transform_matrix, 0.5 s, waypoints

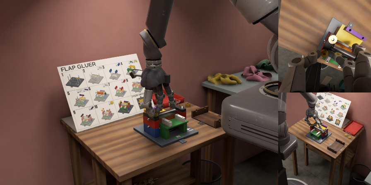R 535 36 122, 0 0 -100, 30 -95 0, 19, tips 0 -23 175, 30 95 176, 0 19 178, -30 96 176. Base. Camera -238 735 547, 74 -60 -32, -64 -77 -4
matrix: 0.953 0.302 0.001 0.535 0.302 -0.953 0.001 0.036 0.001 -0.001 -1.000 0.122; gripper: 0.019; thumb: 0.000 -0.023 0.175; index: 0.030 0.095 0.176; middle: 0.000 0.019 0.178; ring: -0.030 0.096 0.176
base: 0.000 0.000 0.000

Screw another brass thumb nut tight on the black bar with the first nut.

matrix: 0.658 -0.753 0.001 0.535 -0.753 -0.658 0.000 0.036 0.000 -0.001 -1.000 0.121; gripper: 0.004; thumb: 0.000 -0.009 0.170; index: 0.030 0.096 0.176; middle: 0.000 -0.003 0.168
